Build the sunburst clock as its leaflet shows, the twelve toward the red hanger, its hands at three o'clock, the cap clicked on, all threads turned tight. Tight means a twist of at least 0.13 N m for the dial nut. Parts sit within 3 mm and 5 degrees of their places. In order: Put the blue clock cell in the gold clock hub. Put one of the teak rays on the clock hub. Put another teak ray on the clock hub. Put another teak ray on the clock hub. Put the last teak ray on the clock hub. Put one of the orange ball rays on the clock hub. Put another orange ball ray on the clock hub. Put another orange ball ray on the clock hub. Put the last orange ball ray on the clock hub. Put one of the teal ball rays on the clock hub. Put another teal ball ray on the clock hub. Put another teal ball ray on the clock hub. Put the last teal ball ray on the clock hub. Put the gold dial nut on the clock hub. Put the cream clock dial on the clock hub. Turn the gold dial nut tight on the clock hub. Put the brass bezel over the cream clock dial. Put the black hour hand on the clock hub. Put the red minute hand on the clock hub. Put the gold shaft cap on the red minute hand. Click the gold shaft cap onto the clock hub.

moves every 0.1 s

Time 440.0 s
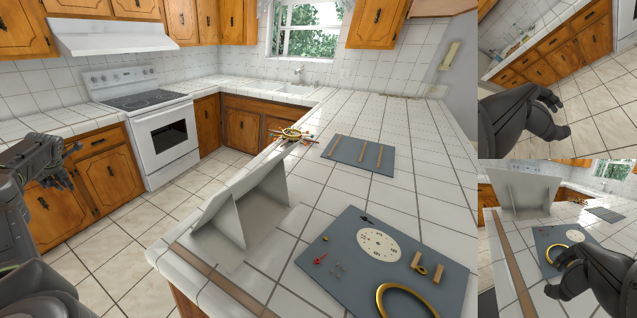C532 R598601272452587486491511599031t513517604i519561605m505561605r492534555l482533550e619559181 L334612370516599503596485477033t512484605i520439605m505438606r492466556l482467550e388559298 E529532

E347513
E362512
E385510
E414507
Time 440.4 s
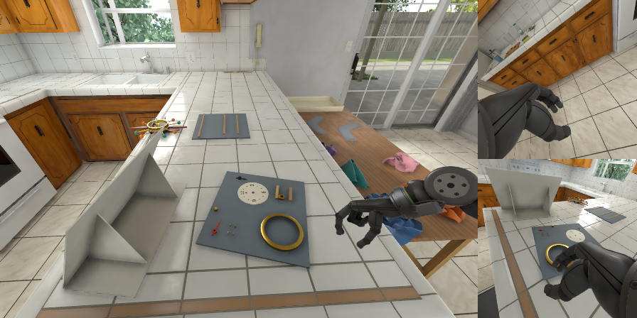C535 R560600320467587462439511579031t513517604i519561605m505561605r492534555l482533550e626558254 L284611261512599511594485532033t512484605i520439605m505438606r492466556l482467550e369558229 E496535

E447504
hold
hold
hold
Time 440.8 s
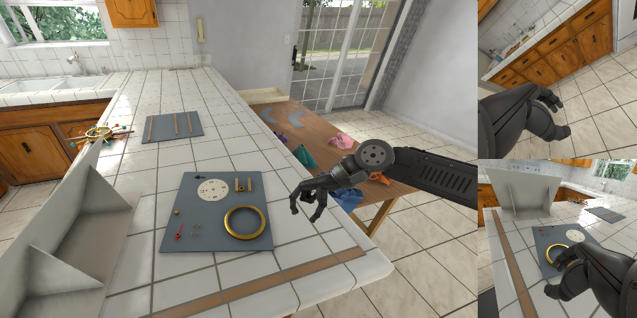C536 R537600332477587456422511562031t513517604i519561605m505561605r492534555l482533550e617558284 L283611209509599514583485554033t512484605i520439605m505438606r492466556l482467550e373558198 E482536

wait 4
Rt500498500i500503501m500498499
Rt500490501i499512502m499487492
Rt500481501i496521501m499477476
Rt500476499i495523499m500479465
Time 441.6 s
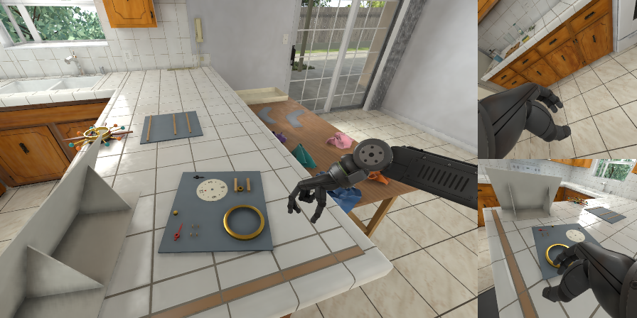C536 R536600332477587455422511562039t513509605i518572607m504549597r492534555l482533550e616558284 L283611208509599514583485554033t512484605i520439605m505438606r492466556l482467550e373558197 E482536

Rt500480498i495517497m501488469
hold
Ri498503499m501498493
Rm500500495
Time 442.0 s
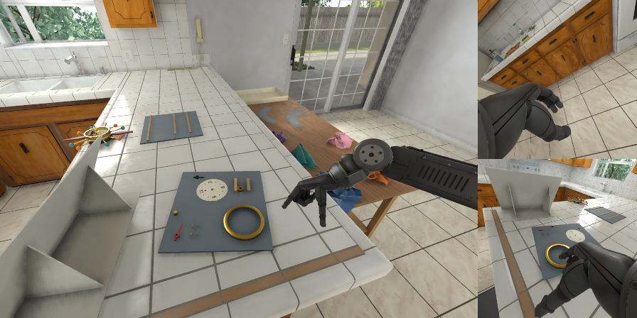C536 R536600332477587455422511562061t513490603i514589604m505536566r492534555l482533550e616558284 L283611208509599514583485554033t512484605i520439605m505438606r492466556l482467550e373558197 E482536

R501500500t500501500i499499500
R496503507502504499500t500507501i499493501 L505499488
R489507518504508498500t500512501i500489501 L510499473
R480512531507514495500t500515501i500486501 L516499453
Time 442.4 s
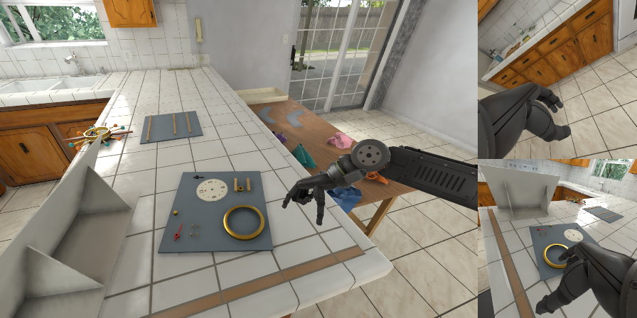C536 R535601334477587458424511564052t513495604i512582605m505537562r492534555l482533550e616558285 L284611205509599513583485554033t512484605i520439605m505438606r492466556l482467550e374558194 E482536

R473516543510520493500t500513500i500487500 L520499439
R467519551512524491500t500513500i500487500 L521499438
R464520555513526491500t500504500i500498500 L518499446
R462520557513526490500t500510500i500492500m500500499r500500499l500500499 L513499464
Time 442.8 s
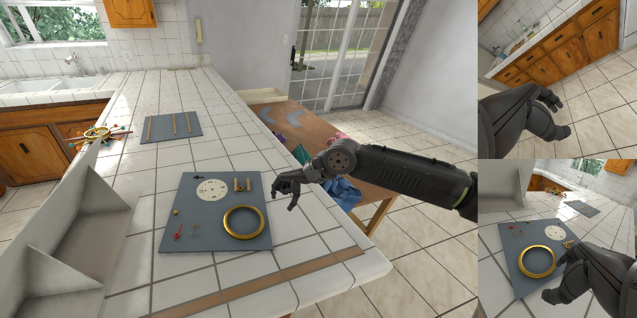C536 R527606348477593470439510579031t513509604i513568605m505537562r492534555l482533550e608562298 L289611189508599514583486554033t512484605i520439605m505438606r492466556l482467550e380559179 E482536

R461521559512526489500t500503500i500497500m500499500r499500500l501500500e455513548
R461521559511526488500t500503500i500495500m500500501
R461521560510527487500t500501500i500497500m500500501r500500501l500500501
R462520558510527486500t500509499i501490499m500500498r500500499l500500499
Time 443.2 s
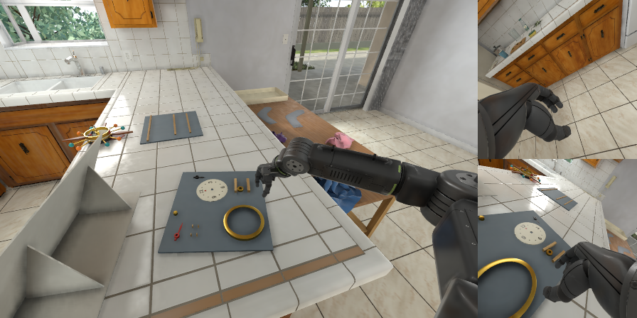C536 R513615369484598488469506595024t513514604i513564605m505537563r491534555l482533550e592567313 L292611182509599514583485554033t512484605i520439605m505438606r492466556l482467550e382559176 E482536

R463520556509526486500t500501500i500499500m500500499r501500500l500500501
R468517548507522487500i500502500m500500501
R474514538505518490500m500500501r500500501l500500501
R484509524504512493500m500500501
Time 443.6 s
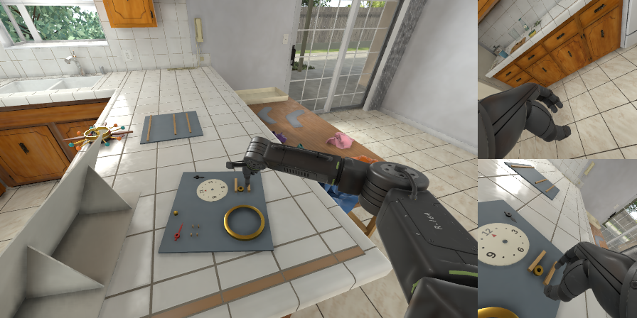C536 R502621386497600497494502600021t513516604i513563605m505536562r492534555l482533551e570571323 L292611182509599514583485554033t512484605i520439605m505438606r492466556l482467550e383559175 E482536

R492504512
hold
hold
hold
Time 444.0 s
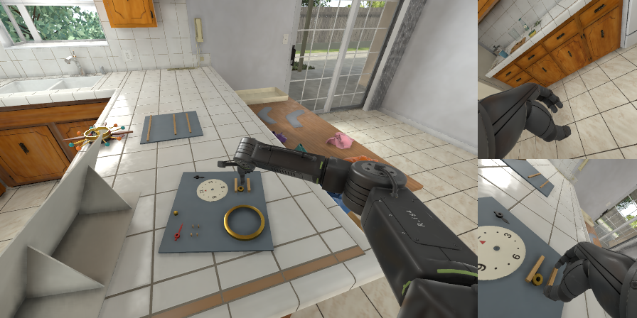C536 R500622389500600500500500600022t513515604i513564605m505536562r492534556l482533551e564571325 L292611182509599514583485554033t512484605i520439605m505438606r492466556l482467550e383559175 E482536

hold
hold
hold
hold
R503500500
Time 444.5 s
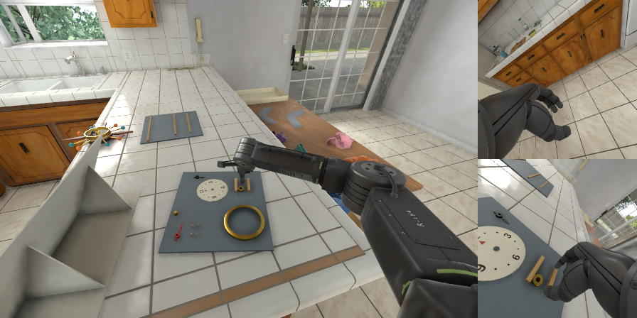C536 R499622389500600500500500600022t513515604i513564605m505536562r492534556l482533551e564571325 L292611182509599514583485554033t512484605i520439605m505438606r492466556l482467550e383559176 E482536

Re499497501
hold
hold
hold
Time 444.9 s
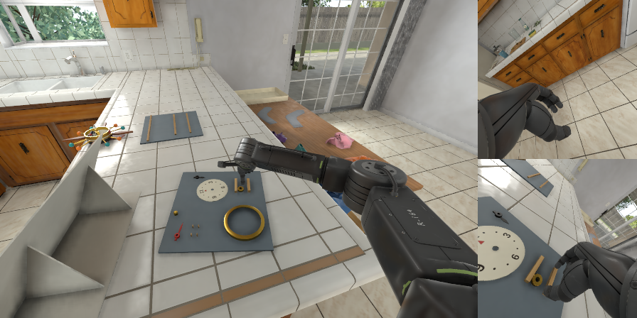C536 R500622390500600500500500600022t513515604i513564605m505536562r492534556l482533551e564571325 L292611182509599514583485554033t512484605i520439605m505438606r492466556l482467550e383559176 E482536

hold
R499508500
R497518501
R496526501
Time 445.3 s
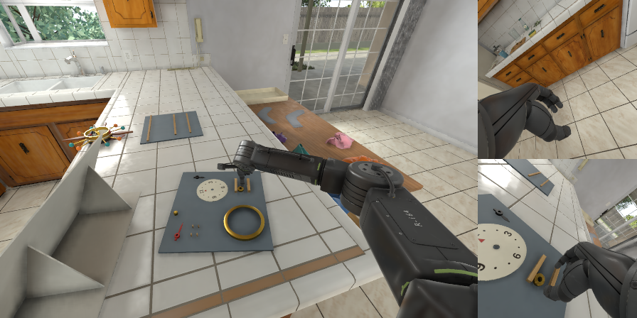C536 R499626390500600500500500600022t513515604i513564605m505536562r492534556l482533551e563572325 L292611182509599514583485554033t512484605i520439605m505438606r492466556l482467550e383559176 E482536

R496527501
R499525501500501500500
R500521500
R501514499
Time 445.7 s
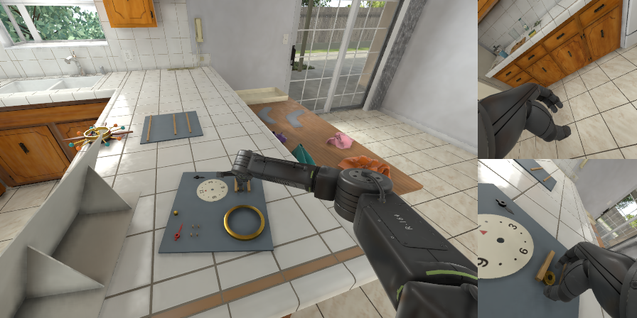C536 R498634390500600500501500600022t513515604i513564605m505536562r492534556l482533551e561576324 L292611182509599514583485554033t512484605i520439605m505438606r492466556l482467550e383559175 E482536

hold
hold
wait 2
R501500499
R501501499
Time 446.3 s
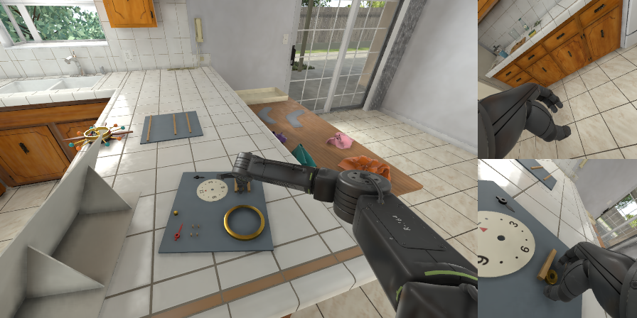C536 R498635390500600500501500600022t513515604i513564605m505536562r492534556l482533551e560577324 L292611182509599514583485554033t512484605i520439605m505438606r492466556l482467550e383559176 E482536

R501502499
R501503500
R501503500
R501503500500499500500
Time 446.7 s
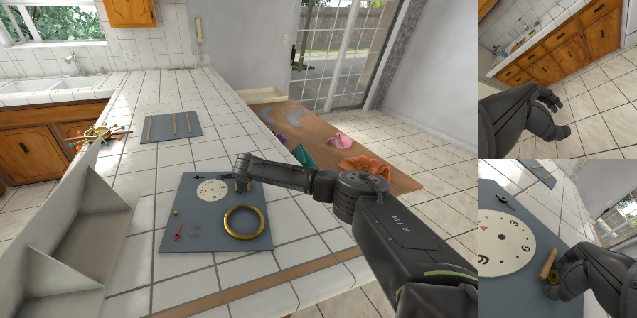C536 R498636391500600500501500600022t513515604i513564605m505536562r492534556l482533551e560577324 L292611182509599514583485554033t512484605i520439605m505438606r492466556l482467550e383559176 E482536

R501503499
hold
R501499499
hold
hold
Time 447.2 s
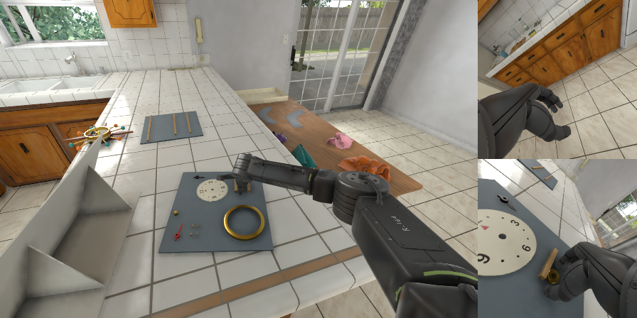C536 R498636391500600500500500600022t513515604i513564605m505536562r492534556l482533551e560577324 L292611182509599514583485554033t512484605i520439605m505438606r492466556l482467550e383559176 E482536

hold
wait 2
R502500499t500504500i500496500
Rt500505500i500495500
Rt500505500
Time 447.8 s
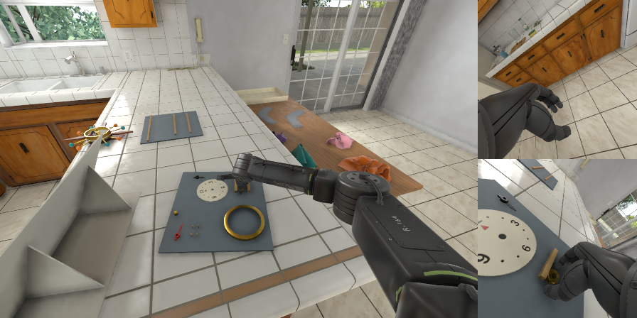C536 R498636390500600500500500600019t513518604i513562605m505536562r492534556l482533551e560577324 L292611182509599514583485554033t512484605i520439605m505438606r492466556l482467550e383559176 E482536

Rt500505500i500495500
Rt500504500i500495500
Rt500504500i500495500
Rt500504500i500494500
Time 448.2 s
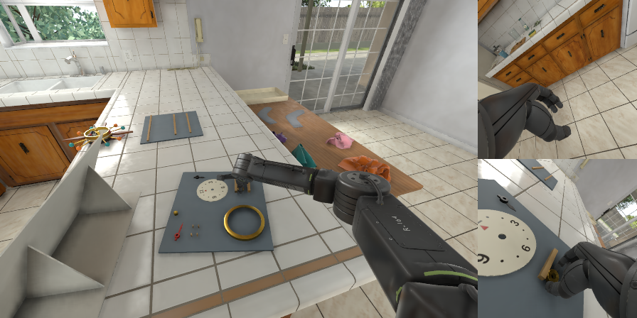C536 R498636391500600500500500600013t513523605i513559606m505536562r492534556l482533551e560577324 L292611182509599514583485554033t512484605i520439605m505438606r492466556l482467550e383559176 E482536

Rt500504500i500493500
Rt500504500i501492499
Rt500502500i501491499
Rt500504499i501492498
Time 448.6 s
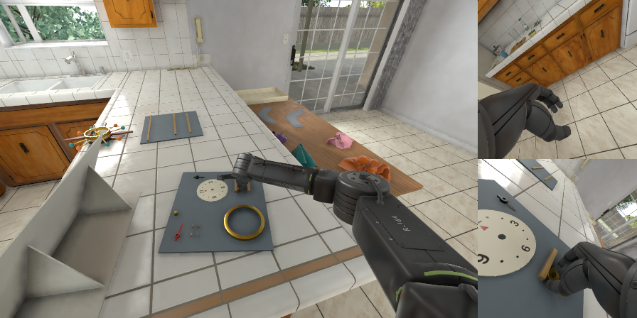C536 R498636391500600500500500600009t513525605i513557606m505536562r492534556l482533551e560577324 L292611182509599514583485554033t512484605i520439605m505438606r492466556l482467550e383559176 E482536

Rt501509497i502487496m500500498r500500498l500500498
Rt501515495i502482494m500500497l501500498
Rt501516495r500500497
R501500499m500500497l501501498
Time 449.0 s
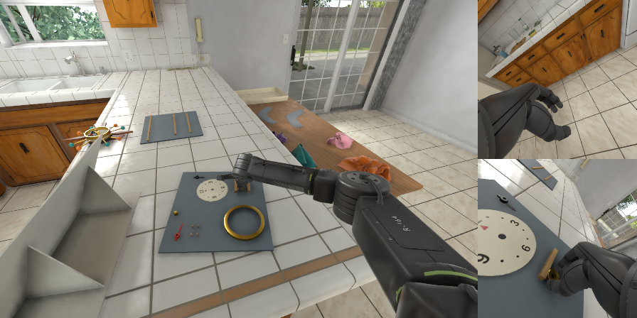C536 R498636391500600500500500600008t513526604i512555606m505537560r492534553l482533549e560577324 L292611182509599514583485554033t512484605i520439605m505438606r492466556l482467550e383559176 E482536

Rm500500497r500500498l501500498
Rr500500498
Rm500500497r500500498l500500498
hold
Rm500500497r500500498l500500498
hold
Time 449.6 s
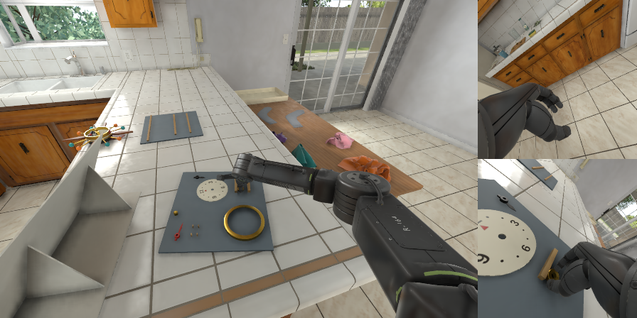C536 R498636391500600500500500600008t513526604i512555606m505537555r492533550l482533545e560577324 L292611182509599514583485554033t512484605i520439605m505438606r492466556l482467550e383559176 E482536

R501493499m500500498r500500498l500500498 L505499489
R501482499 L510499474
R499468506 L516499454
R496458516i503484495m500501499r500501499l500501499 L521499437
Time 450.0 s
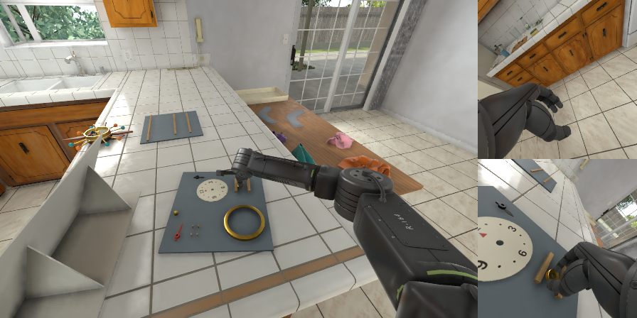C536 R498630391500600500500500600008t513526605i512555606m505537553r492533549l482533544e561576324 L295611173509599513583485554033t512484605i520439605m505438606r492466556l482467550e386559172 E482536

R492456530 L525499427
R487459543 L526499423
R486467545 L526499422
R488474540t502516495r499501499l500501499 L526499422
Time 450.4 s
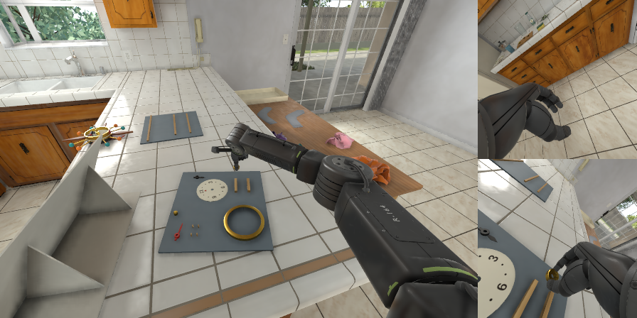C536 R493618405500600499500501600008t512526604i513555606m505538553r492534548l482534543e549570327 L303611148509599514583485554033t512484605i520439605m505438606r492466556l482467550e393560163 E482536

R492482526 L524499430
R497490513 L521499442
L515499461
hold
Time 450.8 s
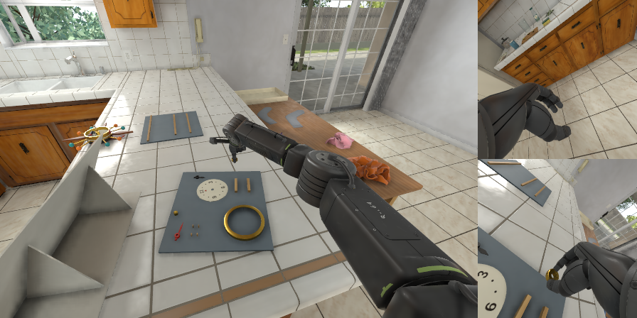C536 R492614410500600500500500600008t512526604i513555606m505538553r491535547l482535542e540567327 L309611131509599514583485554033t512484605i520439605m505438606r492466556l482467550e396562160 E482536

hold
hold
hold
Rt503516494r500501500
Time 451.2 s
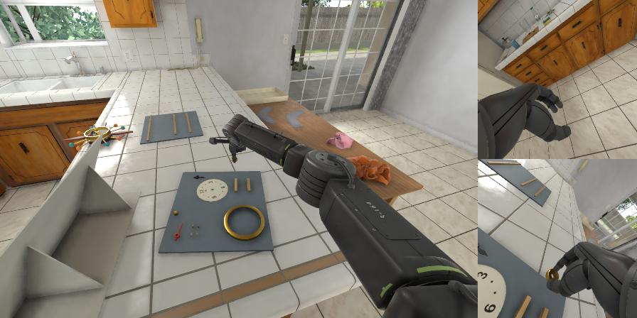C536 R492614410500600500500500600008t512526604i513555606m505538553r491535547l481535542e540567327 L309611130509599514583485554033t512484605i520439605m505438606r492466556l482467550e396562160 E482536

hold
hold
Rt503515495
hold
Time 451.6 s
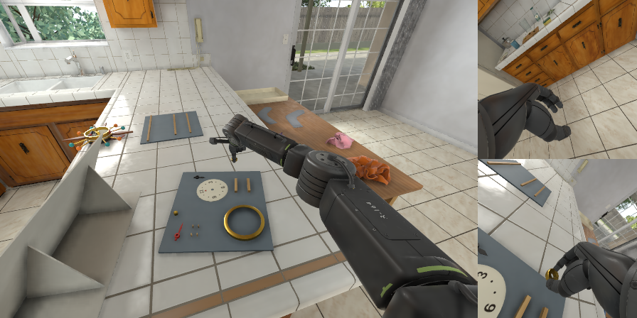C536 R492614410500600500500500600008t514526604i513555606m505538553r491536547l482535542e540567327 L309611130509599514583485554033t512484605i520439605m505438606r492466556l482467550e396562160 E482536

hold
B499498498
B496489487
B490474470
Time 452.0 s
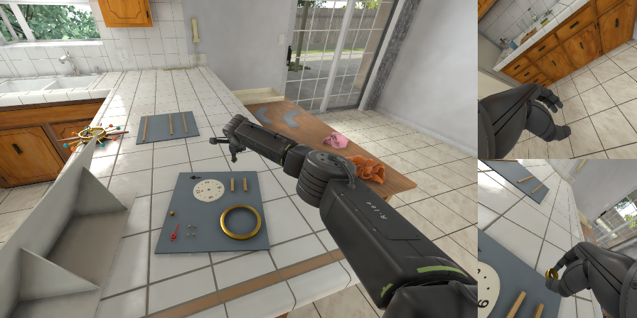C536 R493614410501600500500500600008t515526604i513555606m505538553r491536547l482535542e540567328 L310612130509599514583485554033t512484605i520439605m505438606r492466556l482467550e398562159 E482536

B484461454
L510493500 B481455446
Rt500515495 B481455447
B485462456
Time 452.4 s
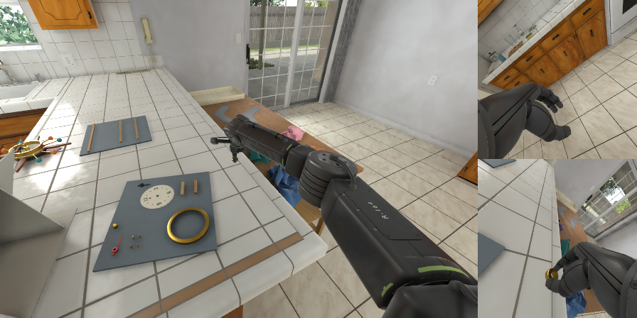C536 R491615409499600500500500600008t515526604i513555606m505538553r491536547l482535542e534567327 L309609129508599513583486554033t512484605i520439605m505438606r492466556l482467550e393561157 E482536

B490476471
B496491487
B499499489
B500499479
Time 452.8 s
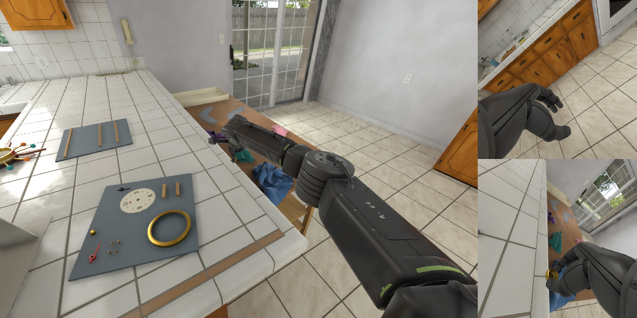C536 R492614410500600500500500600008t514526604i513555606m505538553r491536547l482535542e539567328 L309612130509599514583485554033t512484605i520439605m505438606r492466556l482467550e397562160 E482536

B500497465
B499496453
B499495442
B499494434
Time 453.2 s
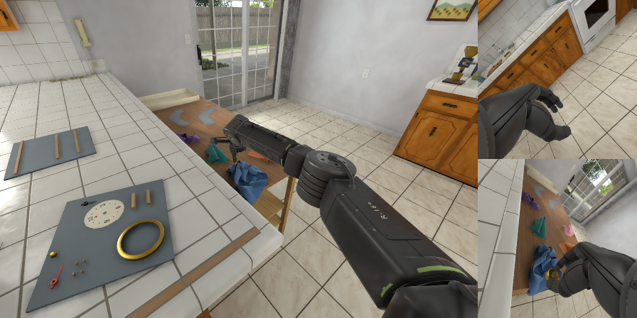C536 R492615410500600500500500600008t514526604i513555606m505538553r491536547l482535542e540567327 L310610130509599514583485554033t512484605i520439605m505438606r492466556l482467550e396562160 E482536

B498494428
B498494426
B498494426
B498494430
